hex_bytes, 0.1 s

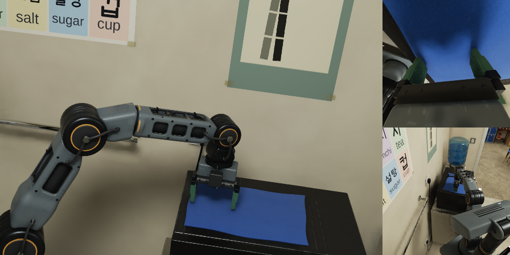R 138 733 1269, -1 100 0, 99 1 -16, 94. Camera 1874, 4 39 92, 99 -11 0

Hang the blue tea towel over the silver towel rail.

803800814800800800000
